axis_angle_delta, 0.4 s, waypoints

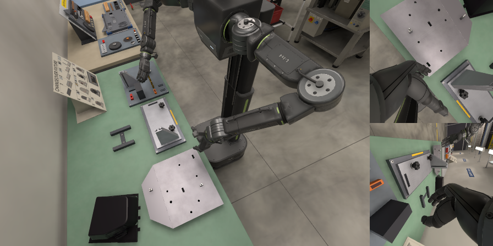R 475 -166 1042, 70 2 -72, -2 100 0, 34, tips 13 16 104, 18 63 106, 4 63 106, -11 63 102, -23 65 92. L 352 331 1021, 23 -84 -48, -17 -52 84, 81, tips 13 11 103, 17 -89 104, 3 -90 105, -11 -90 102, -24 -88 86. Base. Camera 469 699 1701, -13 -56 -82, -92 38 -11

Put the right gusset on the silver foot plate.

right position: 3.4 -15.3 -1.5; rotation: 0.07 -0.63 -0.77 1.6; gripper: 3.5; thumb: 0.0 0.0 0.0; middle: 0.0 0.0 0.0; ring: 0.0 0.0 0.0; little: 0.0 0.1 0.0
left position: 0.0 0.0 0.0; thumb: 0.0 0.0 0.0; index: 0.0 0.0 0.0; middle: 0.0 0.1 0.0; ring: 0.0 0.1 0.0
base: 0.0 0.0 0.0
